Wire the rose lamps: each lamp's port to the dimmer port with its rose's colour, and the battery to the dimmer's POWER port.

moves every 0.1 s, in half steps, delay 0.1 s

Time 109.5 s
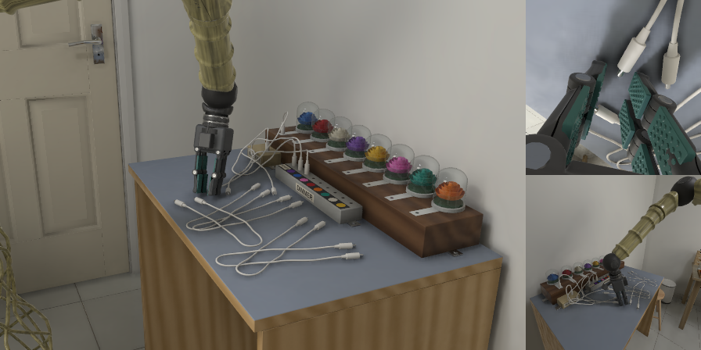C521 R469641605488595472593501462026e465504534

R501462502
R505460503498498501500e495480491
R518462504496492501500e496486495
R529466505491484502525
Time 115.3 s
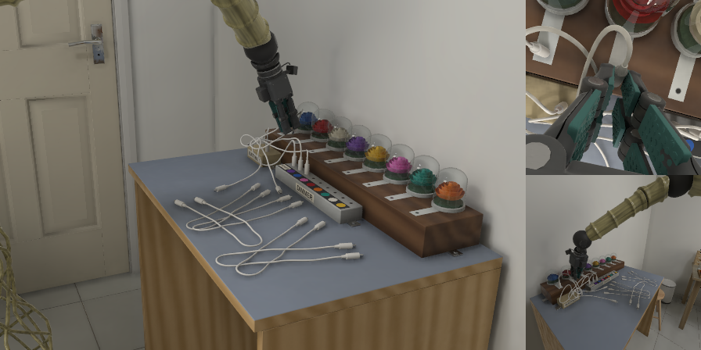C521 R519616658534593517544501410011e459499555

R507516505498502501500
R513530507e506536511
R517528509
R519516508
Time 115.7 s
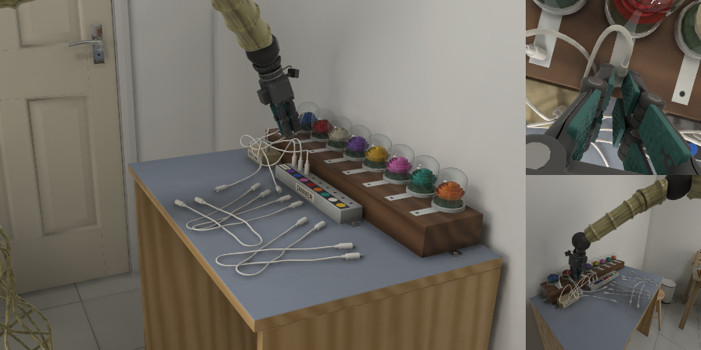C521 R520619659533593516543500410011e460503557

R511512504
R504516502
R500514500
R497514500
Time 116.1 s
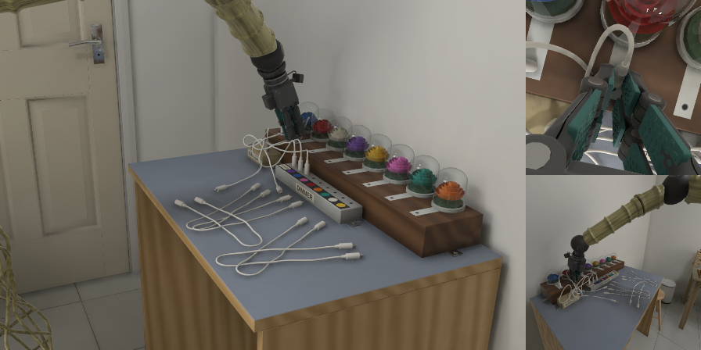C521 R523622660533593516543500410011e460506558

R493512498495500509500
R488508494490500520500
R488500494488500524500
R485500494487500525500
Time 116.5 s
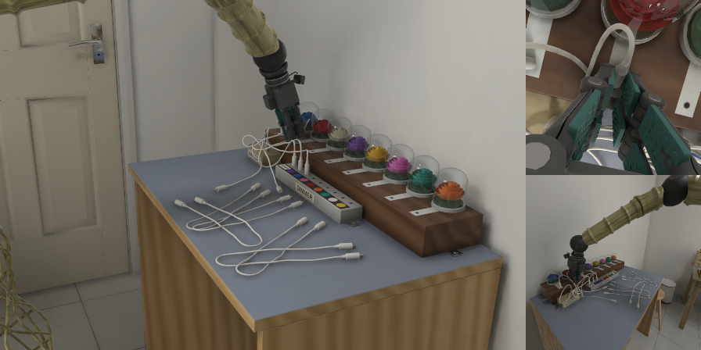C521 R523622660528595514543500410011e460509558

R485502494489500521500
R486504495491500517500
R490506497494500512500
hold
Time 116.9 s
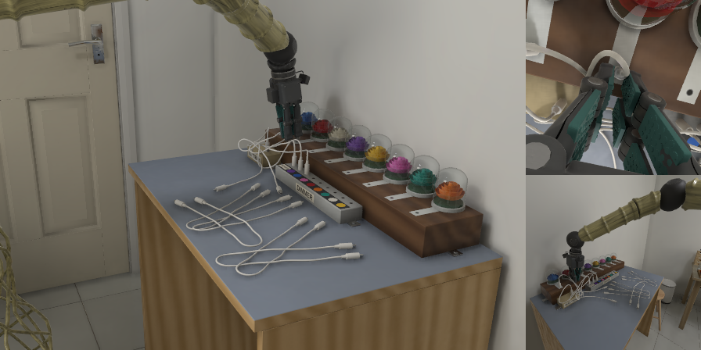C521 R521621659514599507543500410011e461513559

hold
hold
hold
hold
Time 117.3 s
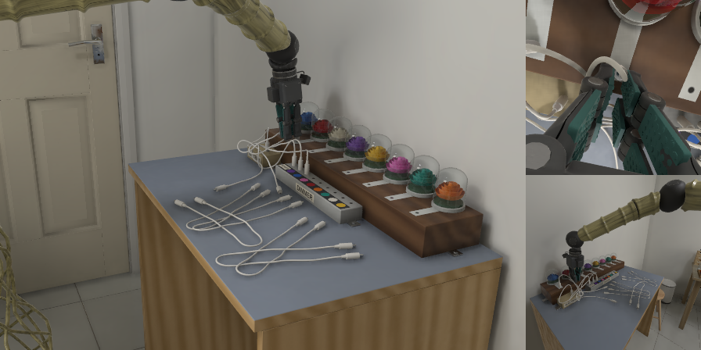C521 R521621659512599506542500409011e461514559

R496514498502500496500
R493520498504500489500e505498486
R493520498504498492500e504500489
R496522498502498499500
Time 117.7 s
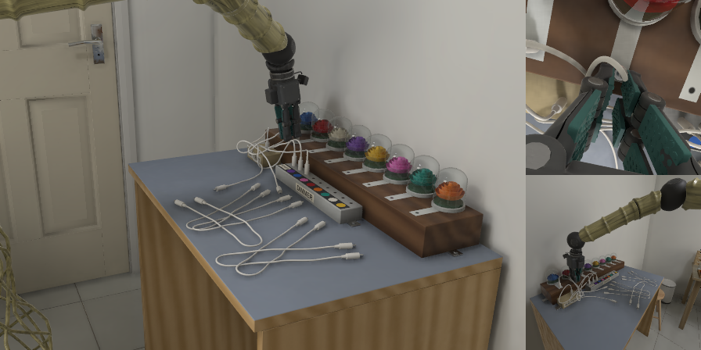C521 R520622658518598508542500409011e461512558

R502522503498500504500
R505518503496500508500
R502524503
R500532500500500503500
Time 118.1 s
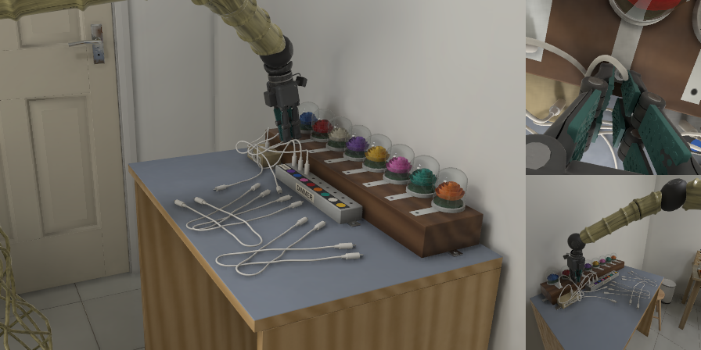C521 R520623658517598508543500410011e461513558

hold
hold
R498524501
hold
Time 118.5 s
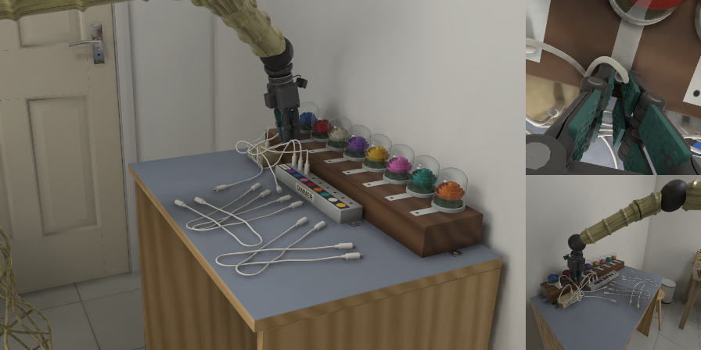C521 R520624658518598509543501410011e461513558

R498522501
R498510501
R500498500497500505500
R500496500
R498496501
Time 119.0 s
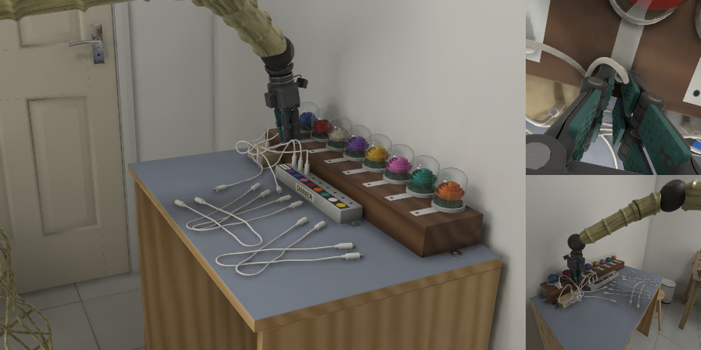C521 R520624658516598508543500410011e461513558

hold
hold
R498496501500500500511
hold
